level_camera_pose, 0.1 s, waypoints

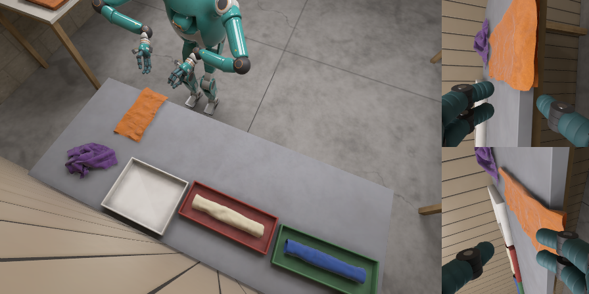R -425 1029 960, -3 27 -96, 21 94 26, 39, tips 0 -29 146, 12 28 147, -12 28 147. L -255 1077 893, -61 31 -73, 13 95 28, 40, tips 0 29 146, 12 -28 147, -12 -28 147. Base. Camera 1116, 2 91 42, 100 -2 0
R394757490497527404521594526039t500500500i500500500m500500500 L436769473439531427513595528040t500500500i500500500m500500500 B500500500

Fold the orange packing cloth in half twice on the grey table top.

R392760491494531405517594529039 Lm500501500 B501500500
